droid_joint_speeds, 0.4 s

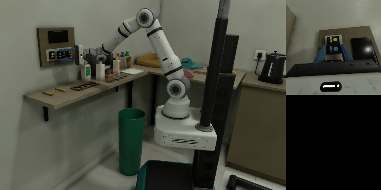R joints 19 25 108 125 58 -53, 737 -71 995, 91 42 -1, 2 0 100, 43. Torso joints 310. Base. Camera 179 1183 1231, 6 -94 -33, -100 -8 6

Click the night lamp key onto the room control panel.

[0.01, 0.05, -0.08, -0.01, -0.01, 0.03, 0.71, 0.000, 0.000, 0.000, 0.000]
